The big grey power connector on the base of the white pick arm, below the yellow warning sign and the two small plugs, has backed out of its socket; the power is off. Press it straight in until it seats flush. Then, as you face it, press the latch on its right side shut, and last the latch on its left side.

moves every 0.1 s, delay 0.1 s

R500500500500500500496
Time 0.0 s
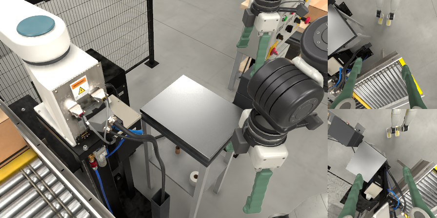C550 R562629405500600500509500400124e623551449 L540633313500600500508500400124e597559266

R500502507498498503500
R500506519495495507489
R501509529492494511500e529528549
R502510534490494513500e539533552
R502510534489495514492e544538549
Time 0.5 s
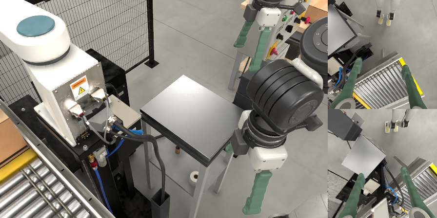C550 R562632415486598489517491402113e634562467 L540634313500600500508500400124e597559266

R501509530490497513500e538545546
R500509525491498512500
R498508524491499512500
R498508522492500511492
R498508518493500510500
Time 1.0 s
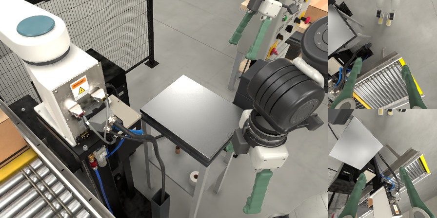C550 R562637429465589470524478406098e648592490 L540633313500600500508500400124e597559266

R497507513494500509492
R496506507496500506500e494541513
R496504503498501504500e499524507
R496503502499501504500e502518505
R496504502499500505493e504516503
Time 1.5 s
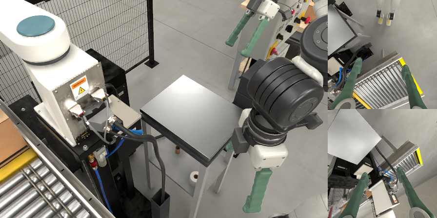C550 R560640433454581463528474408090e645614497 L540634313500600500508500400124e597559266

R496504502499500505500e507512502
R496504501499500504500e508511503
R491505496498500507492
R482508490499500512500e527500499
R474509486500499516492e527498499
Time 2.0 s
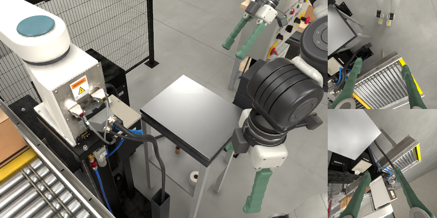C550 R556642432446575461531475408075e649619498 L540634313500600500508500400124e597559266

R464509483502496522500e517502499
R454507481504495527492
R449504479503497529500
R450502475501500528492
R455502470498504525500
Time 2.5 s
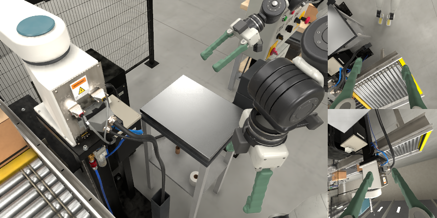C550 R532646421419544461543497410053e651622499 L540633313500600500508500400124e597558266

R458502466495506522492
R460503464493508519500
R460504464492510515492
R462505466492511511500
R464505468492511507492e432541478
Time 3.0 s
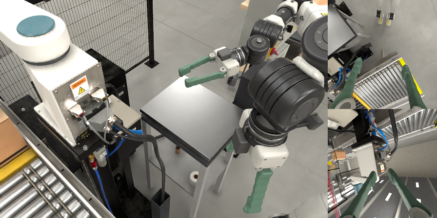C550 R510647403405514471529498404037e621637496 L540633313500600500508500400124e597558266

R467505471493511504500e435536471
R467504472493512502500e436535464
R468505473493513499492
R470506475494513496500
R472505477495513494500e452528452
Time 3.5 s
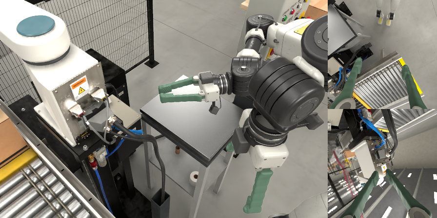C550 R493651388401511491508486401021e589655477 L540633313500600500508500400124e597559266

R474503479496513494500e460536446
R478503482497512493500e467545442
R482506484498511491500e473539443
R483502487498512491500e474517449
R483505485499513489500e472503448
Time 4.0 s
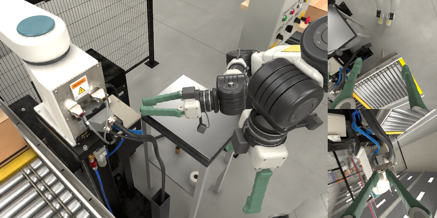C550 R481653379404526511484481403021e572673448 L540633313500600500508500400124e597559266

R481503483500515485500e469494439
R482505481501515482500e470491432
R486505482502515481500
R490504487503513483500
R494501491503509486500
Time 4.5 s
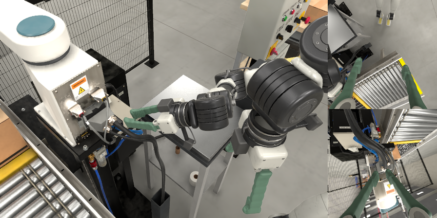C550 R473655370422552535455493411021e558668416 L540634313500600500508500400124e597559266

R497501494502506490500
R499501497501503495500
R499500498500501498500
hold
R499500500500500500500
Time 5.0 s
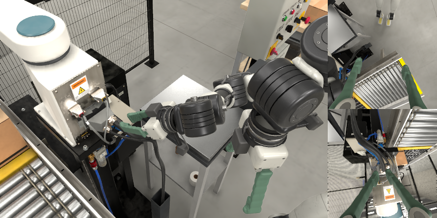C550 R472656368430559541450500414021e556664408 L540633313500600500508500400124e597559266

hold
R500500500
hold
hold
R495508501
R490515503
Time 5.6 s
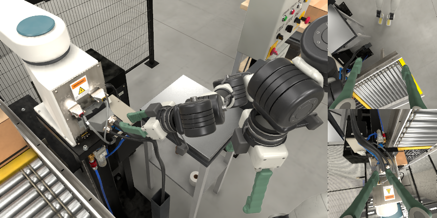C550 R471657368430559541450500414021e556664408 L540633313500600500508500400124e597559266

R487518506
R486515507
R488511507
R491507506
R493503506
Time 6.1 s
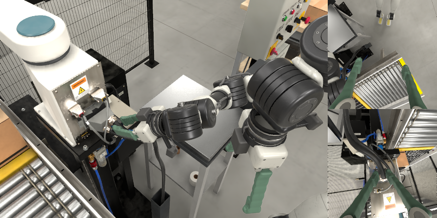C550 R465664372430559541450500414021e557667409 L540633313500600500508500400124e597559266

R493502506
R492501507
R490501509
R487501513
R484501515
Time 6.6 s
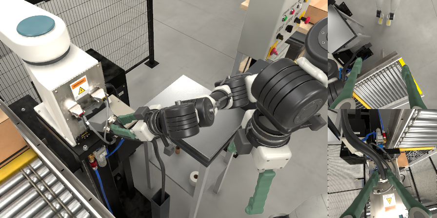C550 R463664373430559540451500413022e557667410 L541633313499600500508500400124e597559266

R483501516
R484501515
R485501514
R486501513
hold
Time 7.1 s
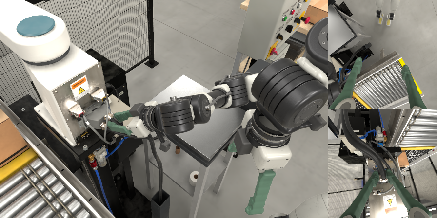C550 R461664375430559540451501413022e557667410 L541633312499600500508500400124e597559266

hold
hold
R491501509
R496501505
R503499499
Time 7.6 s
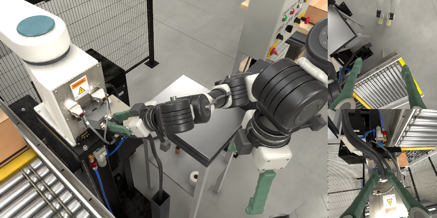C550 R461664375430559540451500413022e557667410 L540633313500600500508500400124e597558266

R511496494
R519488491501501502500
R523481494502499504500
R522484509503496506500
R518493526504495507500
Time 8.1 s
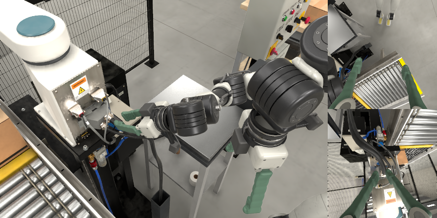C550 R468658373427555540452500413021e557666412 L540633313500600500508500400124e597559266

R507504538504495508500
R494509543504495508500
R481514542504495508500
R472516537504495508500
R471514528502497505500
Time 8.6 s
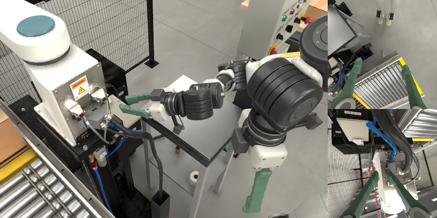C550 R466662393416541536460500408021e565671435 L540633313500600500508500400124e597559266

R475510519
R482505511
R488502505
R491500499
R492499494
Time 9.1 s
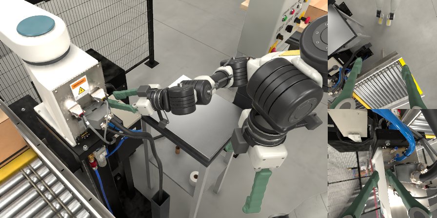C550 R455666400414538535462500408021e567671440 L540633313500600500508500400124e597559266

R493499489
R494500485
R496500481
R498500476
R499500474
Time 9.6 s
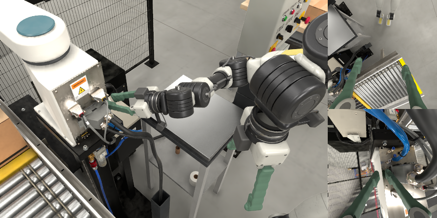C550 R456666397415538537460500408018e564669437 L541633314500600499508499400124e597559266

R498500474
R497500476
hold
R496499478
hold
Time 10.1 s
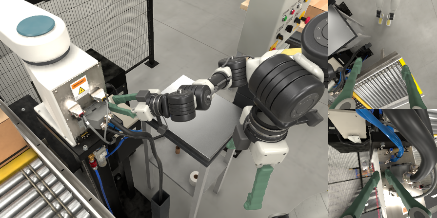C550 R456666396416538538458499409017e564668436 L541633315500600499508499400124e597559266

R497499479
R501499484
R506499490
R513497491
R521493490
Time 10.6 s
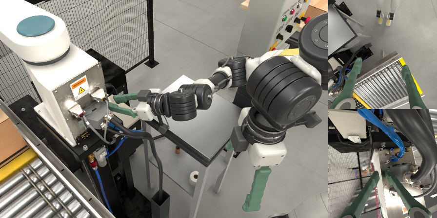C550 R459666395415538536461499408021e565669439 L540634314500600500508500400124e597559266

R528486482501498502500
R532481473502498503500
R525482461502498503500
R512485452502498503524
R494490447502498504500
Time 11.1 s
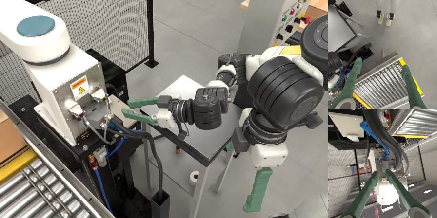C550 R471657379412532534464500407021e561663435 L540633314500600500508500400124e597559266

R480494448502498504540
R473500449501497504540
R471504450501497504540
R470508452501497504540
R468509454501497504540
